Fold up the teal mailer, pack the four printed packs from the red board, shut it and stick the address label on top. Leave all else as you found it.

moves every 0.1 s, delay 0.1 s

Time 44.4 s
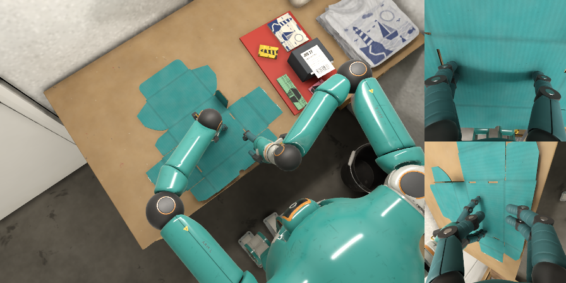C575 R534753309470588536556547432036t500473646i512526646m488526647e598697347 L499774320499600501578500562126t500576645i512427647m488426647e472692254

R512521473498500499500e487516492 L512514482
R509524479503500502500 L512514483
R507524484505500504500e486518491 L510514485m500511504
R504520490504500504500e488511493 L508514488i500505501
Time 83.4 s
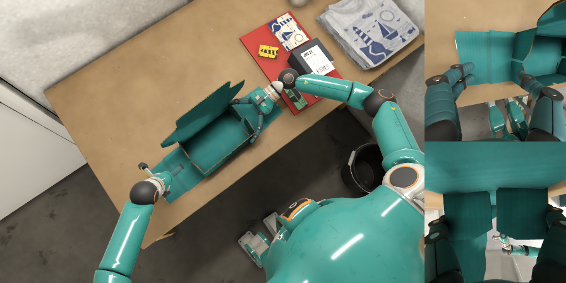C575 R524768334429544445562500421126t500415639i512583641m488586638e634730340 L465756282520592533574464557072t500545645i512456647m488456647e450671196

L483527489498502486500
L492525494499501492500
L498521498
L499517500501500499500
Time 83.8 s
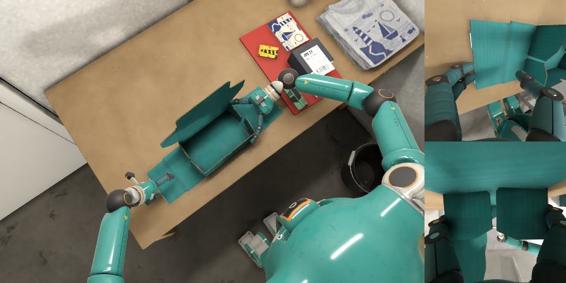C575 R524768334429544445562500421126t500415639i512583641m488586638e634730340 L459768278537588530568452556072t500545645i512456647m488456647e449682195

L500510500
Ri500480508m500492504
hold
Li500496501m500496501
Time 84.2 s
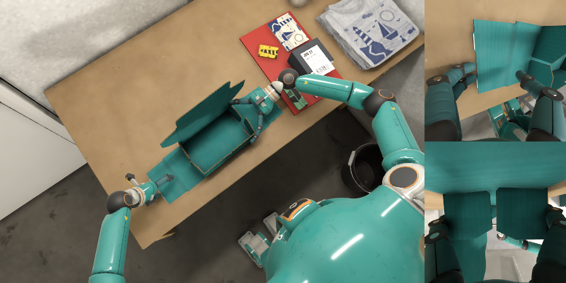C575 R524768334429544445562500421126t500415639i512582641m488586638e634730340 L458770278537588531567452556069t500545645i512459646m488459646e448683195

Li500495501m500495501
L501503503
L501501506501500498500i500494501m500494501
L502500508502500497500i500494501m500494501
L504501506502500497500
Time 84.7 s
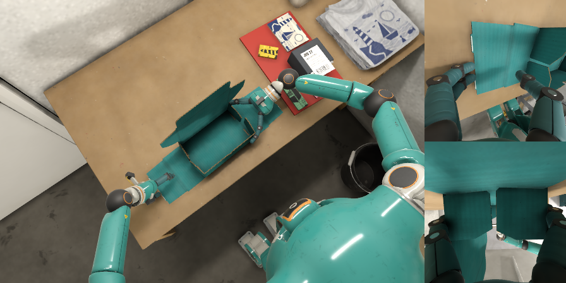C575 R524768334429544445562500421126t500415639i512582641m488586638e634730340 L459769279538587531567451556071t500545645i512457647m488457647e448683195

L505502504502501497500i500496500m500496500
L505502503502501497500
L504500502502500497500
L503497501502500497500i500500501m500501500
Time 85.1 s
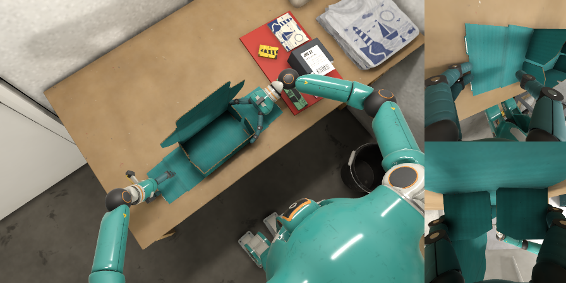C575 R524768334429544445562500421126t500415639i512582641m488586638e634730340 L459768281540586533565448555076t500545645i512452647m488452647e448684196

L503494501503501497500i500502500
L502491501504500496500i500503500m500503500
L502488502505500494500i500505500m500505500
L503486502506500493500i500506500m500506500
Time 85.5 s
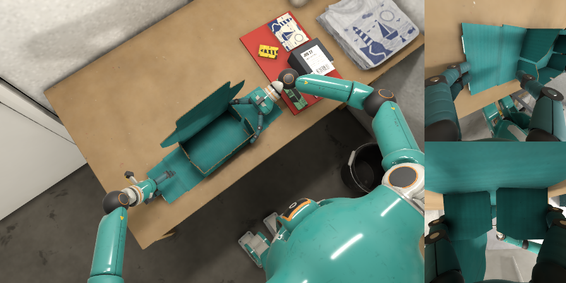C575 R524768334429544445562500421126t500415639i512583641m488586638e634730340 L460765281544582537563443553078t500545645i512450647m488450646e448684194

L505485504507500491500i500508500m500508500
L507484505508501489500i500509500m500509500
Ri500479508m500493504 L512483509507501491500i500510499m500510500
L518484513505500493500i500512500m500512500
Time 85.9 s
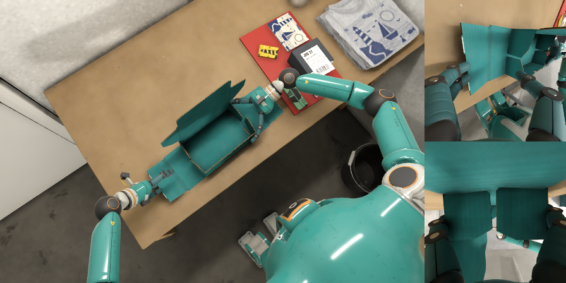C575 R525768335429544445561500421126t500415639i512583641m488586638e635729340 L461757282553572545555431546078t500545645i512450646m488450646e449685189

L525488517i500513500m500513500e500497507
L532495519502501497500i500512500m500513501
R495502496500500500500 L537505520501502498500i500509501m500510502
L537514516499501498500m500500503
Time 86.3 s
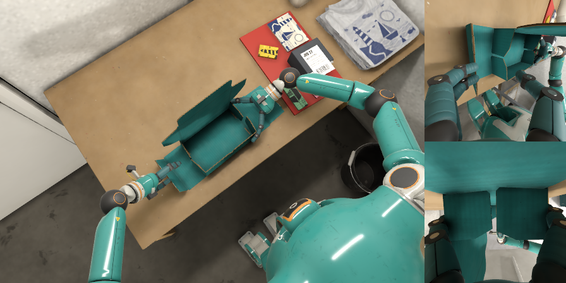C575 R525768335429544445561500421126t500415639i512582641m488586638e634729340 L469752288553571546555429545061t500545645i512467644m488467644e449683191

R496502496 L532520513499500499500i500491503m500491503
L527522513i500488502m500485503
L521519513i500491500m500489501
L514519509500500500500i500494500m500490500
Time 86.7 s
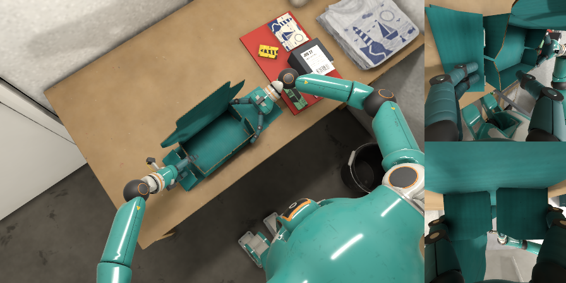C575 R524768335429544445562500421126t500415639i512582641m488586638e634729340 L482759294554571545555429545067t500545645i512461647m488462647e448686199

L501505502m500492500
L490489494m500493499
L482483487
L478487484499500500500e500489484
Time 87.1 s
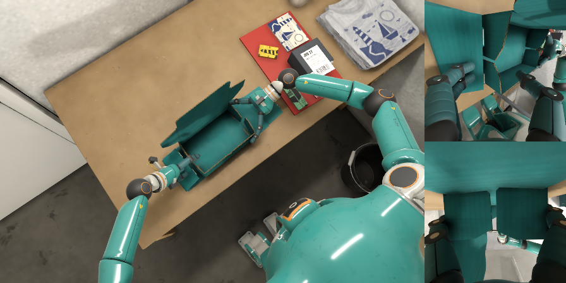C575 R524768335429544445562500421126t500415639i512582641m488586638e634729340 L481759294554571545555430545073t500545645i512457647m488455647e448687200

L476496483499500501500
L476503484499500501500m500502500
L481511487498500501500m500504500
L487515492499500502500
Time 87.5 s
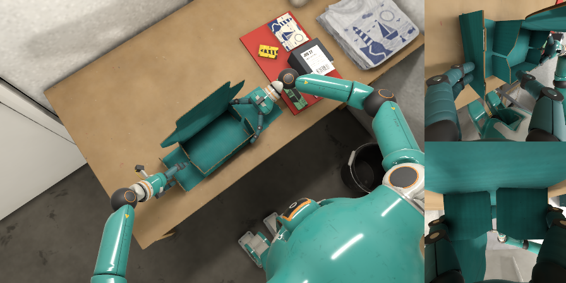C575 R524768334429544445562500421126t500415639i512582641m488586638e634729340 L471758286553573544555431547074t500545645i512457647m488453647e448684193

L495519497499500502500
L500519501499500501500
L501513502
hold
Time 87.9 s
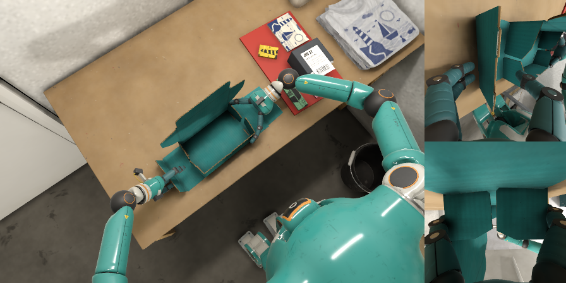C575 R524768334429544445562500421126t500415639i512582641m488586638e634729340 L469766285552574543557433548072t500545645i512457647m488456647e448688194

hold
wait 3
L501500499
hold
hold
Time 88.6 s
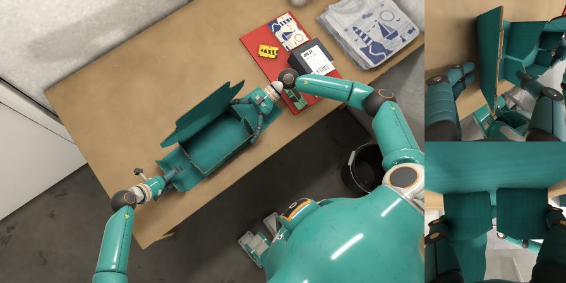C575 R524768334429544445561500421126t500415639i512582641m488586638e634729340 L469766285552574543557433548072t500545645i512457647m488456647e448688194

hold
L505504503
L510507506
L511506507
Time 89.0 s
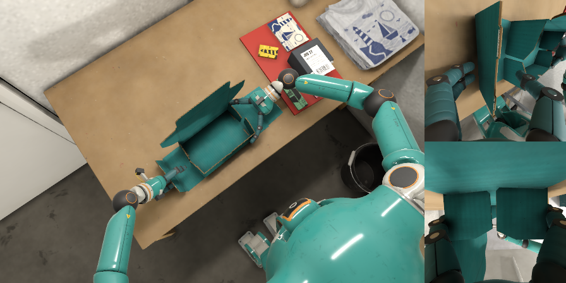C575 R524768334429544445561500421126t500415639i512582641m488586638e634729340 L471767286552574543557433548072t500545645i512457647m488456647e448689196

L508502506
L505500504
L504500503501500499500
Ri500478508m500494503 L503497502502500497500
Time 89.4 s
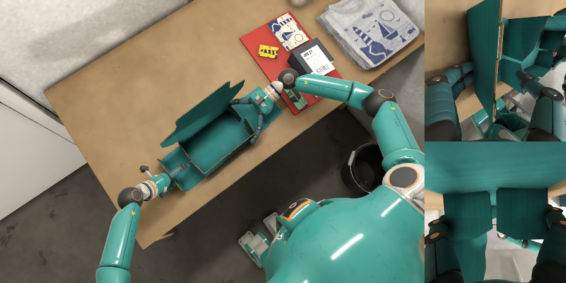C575 R524768334429544445561500421126t500415639i512582641m488586638e634729340 L473767288551575543557433548073t500545645i512455647m488455646e448689197

L502494501503500496500
L501491501504500495500m500503500
L501488501504500495500i500504500
L503484503m500505500
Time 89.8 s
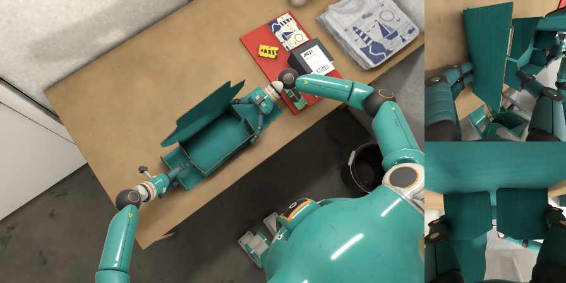C575 R524768335429544445561500421126t500415639i512582641m488586637e634729340 L473765288555570546553429545075t500545645i512453647m488453646e448690195

L506482504502500498500i500505499
L509480507i500506499m500506500e500490502
L511479509501501498500i500507500m500508500e500489505
L514480512i500509500
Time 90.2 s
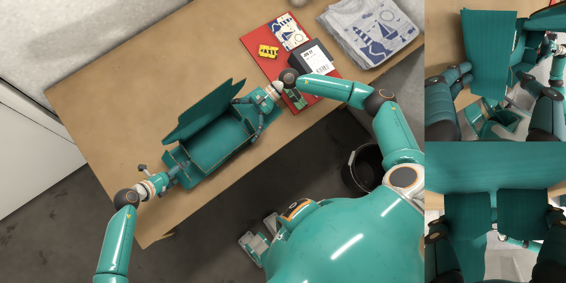C575 R525768335429544445561500421126t500414638i512583641m488588636e634729340 L475757289556568547552427544077t500545645i512451646m488451646e448687193

Rm500491505 L516482513i500510500m500510500
Rm500489506 L515485512i500509500m500509500
L511489509m500506501
L498493497i500503501
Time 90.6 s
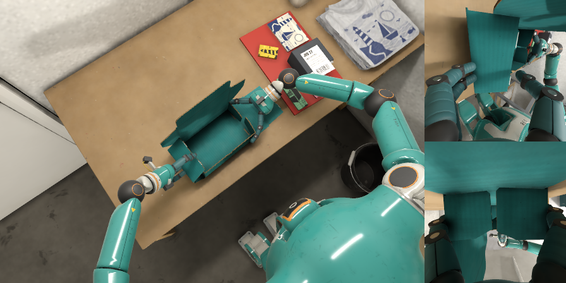C575 R524768335429544445561500421126t500415639i512582641m488586638e634730340 L480750294557568547552427544069t500545645i512459646m488459646e448683196

L484496483501500499500m500502501
L474505474501499498500i500497500m500500501
L471512472502500498500i500495500m500497500
L474514476502500498500m500496499
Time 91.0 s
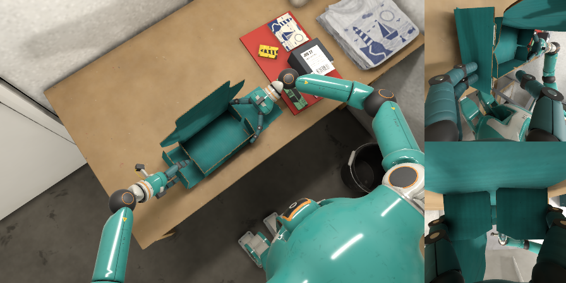C575 R524768334429544445561500421126t500415639i512582641m488585638e634730340 L473750286557566548551425543068t500545645i512460647m488461647e449683190

L480512482m500496499
L489507491
Lm500498500
L500501500
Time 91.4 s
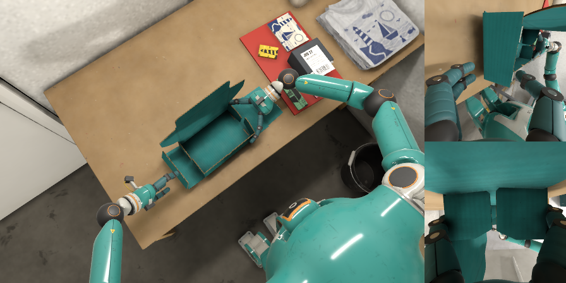C575 R524768334429544445561500421126t500415639i512582641m488585638e634730340 L466754280558565549550424542072t500545645i512457647m488457646e449686185

hold
L500501500t500496500i500504500m500504500
L500503501500500499500t500488500i500512500m500512500
L500506501t500488500m500512500
L500508500t500488500i500512500m500512500
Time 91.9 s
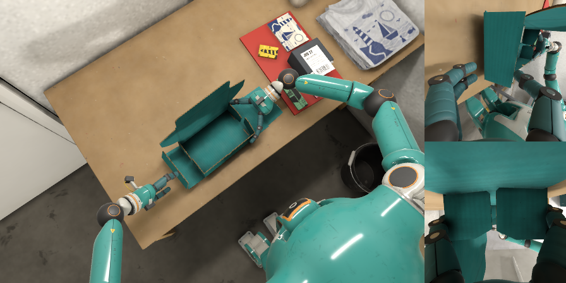C575 R524768334429544445561500421126t500415639i512582641m488585638e634730340 L466755280559564549549423542059t500539645i512463647m488463647e449686185

L499508500t500497500i500502500m500502500
L499507500501500500500t500490498i500508498m500508498
L500507500t500498500i500501500m500501500
Rt500517507i500480508m500489505 L500508500t500491498i500508499m500508499e500502504
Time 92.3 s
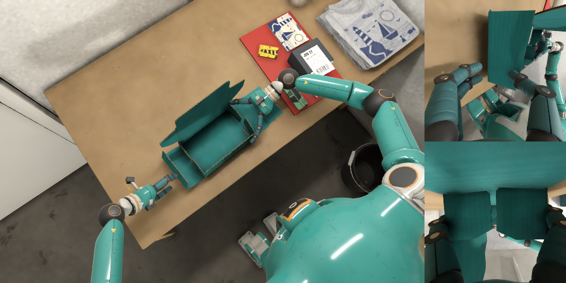C575 R524768334429544445561500421126t500415639i512582641m488585638e634730340 L466758280559564550549423541041t500529645i512471646m488471646e449688186

L500508501500501499500t500500501i500501501m500501501e500502505
L500507501t500493499i500505499m500505499
L500509500t500502501i500499500m500499500
L500507500
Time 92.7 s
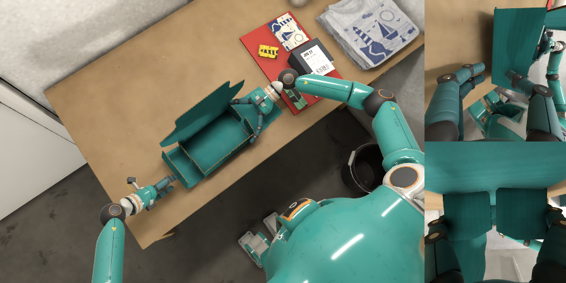C575 R524768334429544445561500421126t500415638i512582641m488584638e634729339 L466762280560563549548423541033t500524644i512475646m488475646e449690187

L502507501501500499500t500504501i500498501m500498501
L509508507504500496500
L516508514506500493500
L520506517505500494500
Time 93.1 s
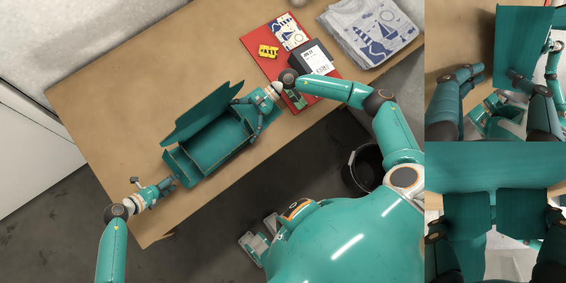C575 R524768334429544445561500421126t500415638i512581641m488584638e634729340 L470765283563557552544418537037t500527645i512473647m488473647e449695189

L520501517503499496500
L518492515
L516486513
L515484513498500502500
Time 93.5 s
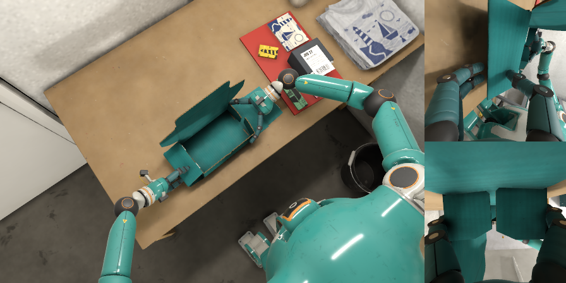C575 R524768334429544445561500421126t500415638i512582641m488584638e634729340 L477763289565553554541415535038t500528645i512473647m488473647e449697191

L515487513496500505500t500501501
L515491513492501510500e499474519
L515495512489501514500e501467526
L514498511488500517500t500499500e504463530
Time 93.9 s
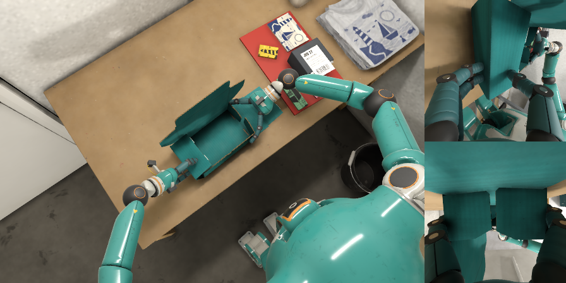C575 R524768334429544445561500421126t500415638i512581642m488584638e634729340 L483759294559565548550424541040t500529646i512472647m488472647e448690197

L513500510489499520500t500499499m500501500
Rt500519508i500482507 L511502507493498520500m500502500
L509502505497498518500t500499499i500502499
L507502503499499514500
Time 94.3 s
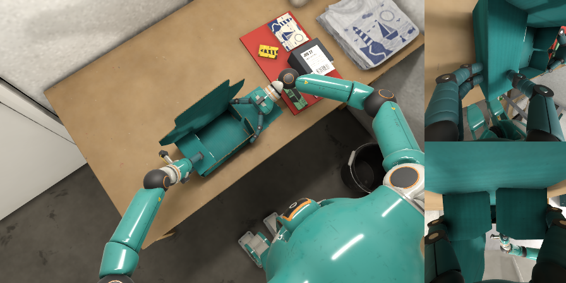C575 R524768335429544445561500421126t500415638i512582641m488584638e634729339 L487759297534585540568448552039t500528645i512471647m488472647e452670212

L505502503500500510500m500503500
Li500503499m500503499
Lt500496499i500506499m500506499
Lm500506499
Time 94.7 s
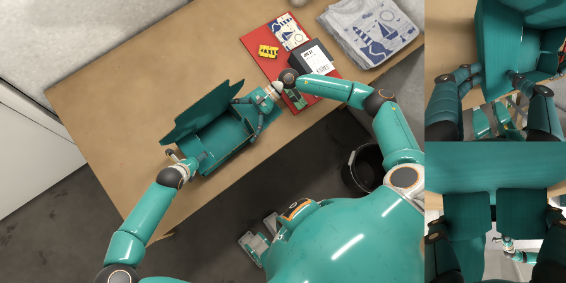C575 R524768335429544445561500421126t500415638i512582641m488584638e634729339 L488759297527588539573455552040t500527645i512470647m488471647e454665215

hold
L502501502501500501500t500497500
L506502505501500504500
L510503508502500507500e509489519
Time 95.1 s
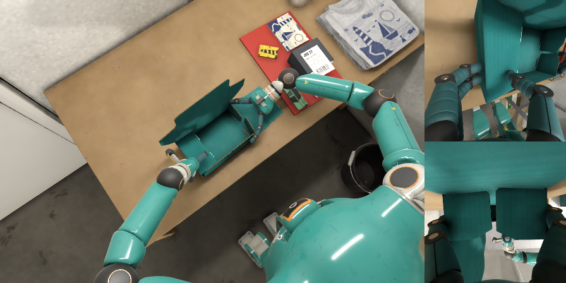C575 R524768335429544445561500421126t500415638i512582641m488584638e634729339 L488759297525588540573456552038t500526645i512470647m488471646e454665216

L511504508503499511500e510488520
L511506506503498514500i500507499e510495522
L510509506503497517500t500499500i500507499
L508512505503495519500
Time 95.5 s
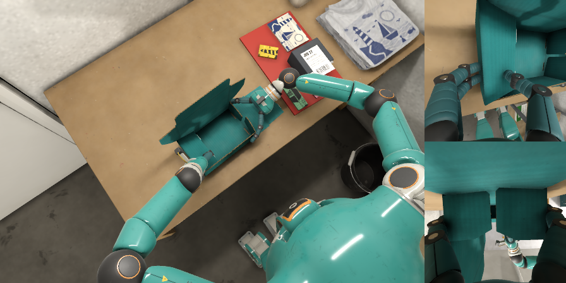C575 R525768335429544445561500421126t500414638i512582641m488584638e634729340 L491760299507590542579469553038t500523644i512469647m488469646e458660223

L507512505504495519500t500499500
L505512504504495516500t500498499i500508499m500509499
L503512503503495513500t500497499
L502513502503496510500t500497499i500509498m500511498
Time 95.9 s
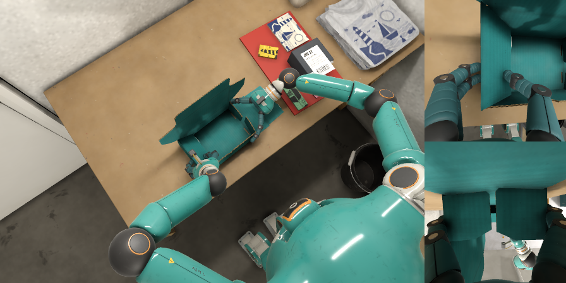C575 R525768335429544445561500421126t500414638i512582641m488584638e634729340 L492764300479587545580489559035t500522644i512469646m488469646e461664233

L500512501502497508500i500510498
L499511500502498506500t500498500i500510498m500512498
L498510499501498505500t500497500
Ri500483507 L498510499500497504500t500496500i500508499
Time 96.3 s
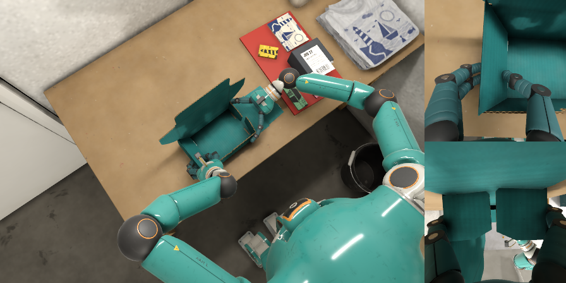C575 R525768335429544445561500421126t500414638i512582641m488584638e634729340 L491767299467582546578496562029t500519643i512473645m488473646e463669240

L497508499499498503500t500494499i500510499m500511498
L496506498t500493499i500510499m500511498
L496505498t500492498i500510498m500511498
L497505498500499500500t500490497i500510498m500511498
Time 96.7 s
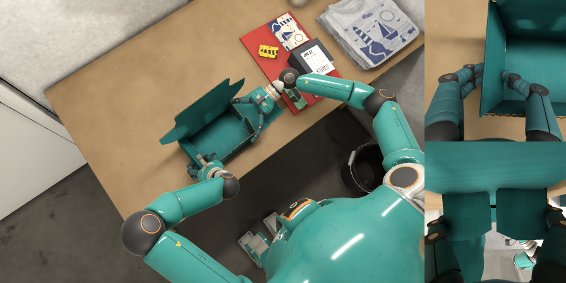C575 R525768335429544445561500421126t500414638i512582641m488584638e634729340 L490768299463581546577500563022t500517643i512478645m488478645e464671242

Lt500488496i500510498m500511498
Lt500487495m500512497
Lt500487495i500511497m500513497
R499500500 Lt500486494i500512497
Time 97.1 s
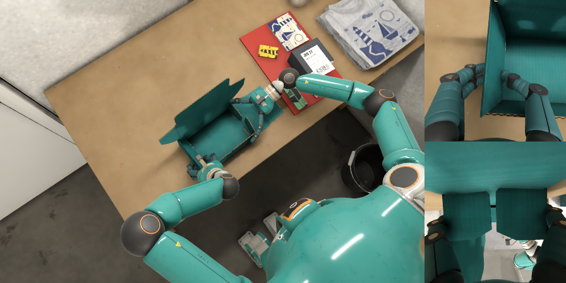C575 R525768335429544445561500421126t500414638i512582641m488584638e634729340 L490768298463581546577500564020t500517643i512479646m488479646e464671242

Lt500485494m500514496
hold
Lt500483493i500513496m500514495
R500500500
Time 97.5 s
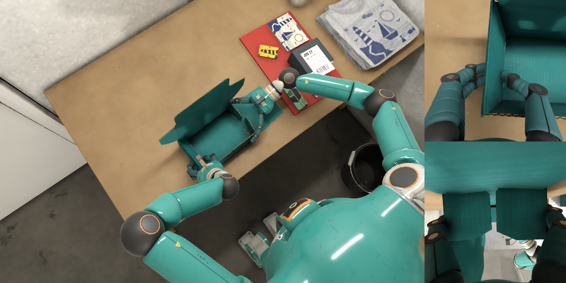C575 R525768335429544445561500421126t500414638i512582641m488584638e634729340 L490768298463581546577500564019t500516643i512480646m488480646e464671242

Ri500484507m500489506 Lt500482492i500514496m500516495
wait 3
R499501500t500511505i500491504m500494503
R498501498t500501501i500499501m500499501
R498502498t500499499i500501499m500501499
R498501498t500498498i500502498m500502499
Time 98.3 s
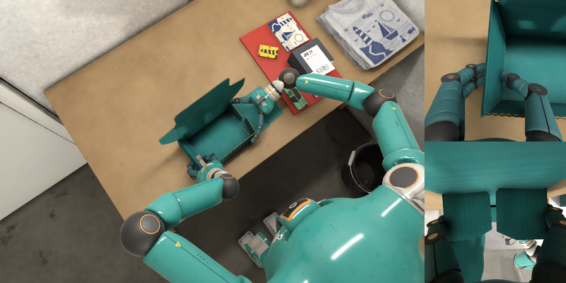C575 R525768335429544445561500421126t500413637i512583641m488586638e634729340 L490768298462581546577500564018t500516643i512480646m488480645e464671242

R498501498t500497497i500503497m500503498 L499504500
Rt500497498i500503498m500504499
Rt500497498i500503498m500504499
hold
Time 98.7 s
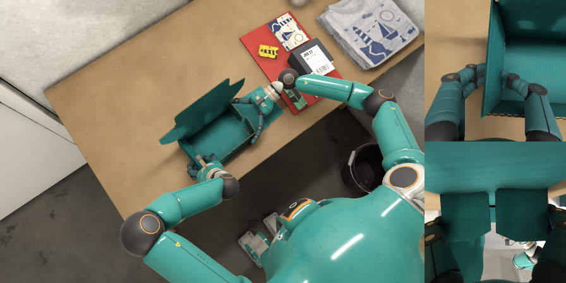C575 R524768334429544445561500421126t500410634i512587638m488590636e634730340 L490768298462581545577500564018t500516643i512481645m488480645e464671242

R504500505501500499500
R514499513503498496500t500502501m500499500
R523496519504498494500t500500501i500505497
R530492520505502492500t500498499i500506496m500500499
